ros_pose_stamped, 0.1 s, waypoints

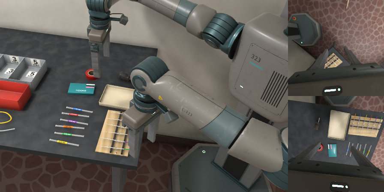R 421 -517 176, -1 1 -100, 80 60 0, 128. L 577 -123 187, 0 1 -100, 100 8 0, 67. Camera 949 204 844, -54 -49 -68, -72 69 7
right_pose: {position: {x: 0.4208, y: -0.5174, z: 0.1755}, orientation: {x: -0.448, y: -0.894, z: -0.001, w: 0.004}}
right_gripper: {position: 0.1280}
left_pose: {position: {x: 0.5766, y: -0.1226, z: 0.1873}, orientation: {x: -0.680, y: -0.734, z: -0.001, w: 0.003}}
left_gripper: {position: 0.0669}

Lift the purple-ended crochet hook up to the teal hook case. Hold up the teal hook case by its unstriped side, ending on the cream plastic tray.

right_pose: {position: {x: 0.4354, y: -0.5362, z: 0.1551}, orientation: {x: -0.590, y: -0.807, z: 0.000, w: 0.001}}
left_pose: {position: {x: 0.5675, y: -0.1552, z: 0.1682}, orientation: {x: -0.851, y: -0.525, z: -0.002, w: 0.003}}
left_gripper: {position: 0.0569}
